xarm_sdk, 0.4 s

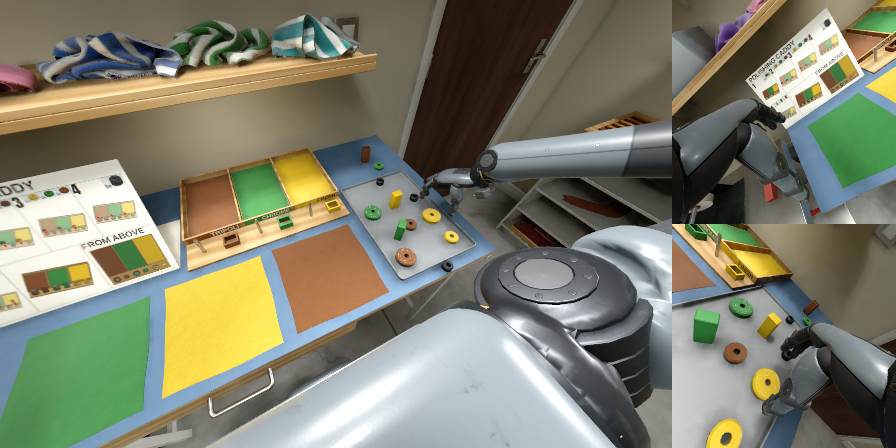R 407 -515 902, 0 1 -100, 98 21 0, 80, tips 17 -2 124, 28 95 125, 6 95 125, -13 40 67. L 320 566 1106, 1 0 -100, -100 1 -1, 96, tips 17 13 122, 29 -106 123, 6 -107 125, -18 -107 121. Base. Head -26 52. Camera 118 -33 1391, 56 -27 -78, -44 -90 0
right.set_servo_cartesian([406.7, -515.0, 902.2, 179.9, -0.5, 102.0])
right.set_gripper_position(709)
right.move_thumb(16.9, -1.6, 123.8)
right.move_index(28.0, 95.2, 125.0)
right.move_middle(5.6, 94.8, 124.6)
right.move_ring(-13.1, 40.4, 66.8)
left.set_servo_cartesian([320.5, 566.3, 1105.8, -179.7, -0.2, -90.5])
left.set_gripper_position(850)
left.move_thumb(16.9, 12.7, 121.9)
left.move_index(29.1, -106.0, 123.5)
left.move_middle(5.6, -107.0, 124.6)
left.move_ring(-18.0, -107.0, 121.0)
base.move(0.0, 0.0, 0.0)
head.move(-25.9, 51.7)

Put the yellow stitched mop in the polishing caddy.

right.set_servo_cartesian([405.8, -515.4, 852.3, 179.9, -0.4, 101.9])
right.move_thumb(17.0, -1.6, 123.8)
right.move_index(28.2, 95.2, 125.0)
right.move_ring(-13.1, 40.7, 67.0)
left.set_servo_cartesian([320.5, 566.5, 1105.7, -179.7, -0.2, -90.5])
head.move(-25.7, 51.6)
